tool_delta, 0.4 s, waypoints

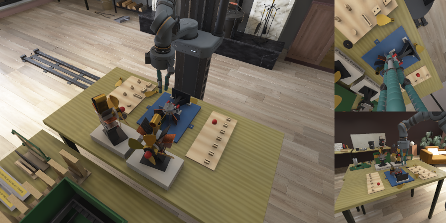R -17 599 715, -2 100 2, 42 -1 91, 20. Base. Camera 745, 1 73 69, 100 -1 0

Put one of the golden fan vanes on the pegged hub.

R544524501497503437534 B500500500
